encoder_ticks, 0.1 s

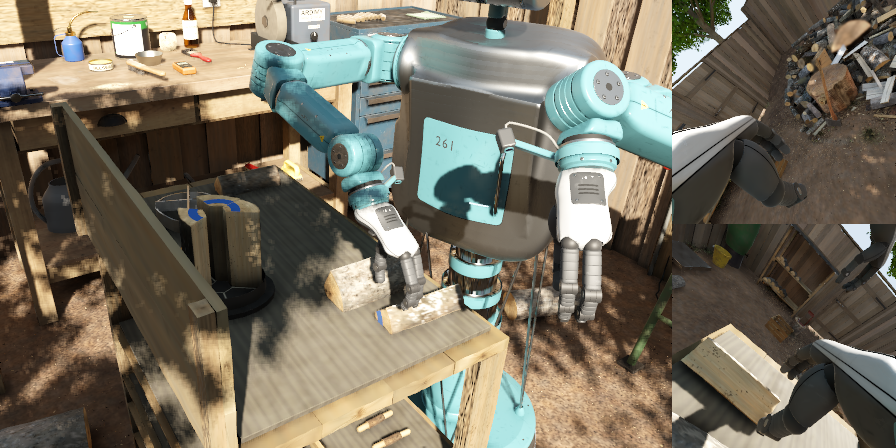R joints 103 15 -106 92 85 -36 14, 490 76 78, 2 4 -100, 37 93 5, 69, tips 15 5 125, 21 88 125, 4 89 125. L joints 98 52 -68 97 52 -99 62, 586 351 243, 3 8 -100, -87 -48 -7, 47, tips 16 -15 125, 21 -78 126, 4 -78 126. Torso joints 283. Base. Camera 1174 482 620, -69 -54 -48, -62 78 2
3221,2215,841,3098,3015,1638,2204,69,15,5,125,21,88,125,4,89,125,3158,2639,1274,3153,2635,927,2758,47,16,-15,125,21,-78,126,4,-78,126,283,0,0,2048

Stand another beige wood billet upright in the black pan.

3200,2208,834,3083,3000,1650,2202,69,15,5,125,21,89,125,4,89,125,3158,2639,1274,3152,2635,927,2758,48,16,-15,125,21,-79,126,4,-78,126,283,0,0,2048
